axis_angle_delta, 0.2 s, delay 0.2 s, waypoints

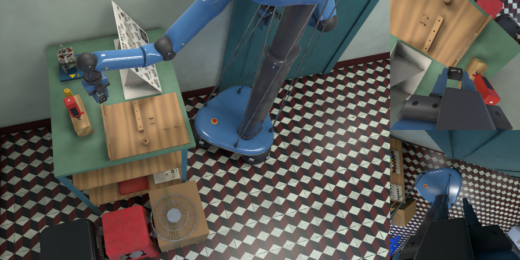R 156 -215 76, 0 0 -100, -1 -100 0, 37. L 207 788 230, 0 0 -100, 4 100 0, 35. Base. Camera -583 993 1356, 33 -32 -89, -65 -76 4

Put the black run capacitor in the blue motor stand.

right position: 0.1 0.0 0.0; gripper: 3.6
left position: 0.0 0.0 0.0; gripper: 0.0
base: 2.5 2.2 -5.1
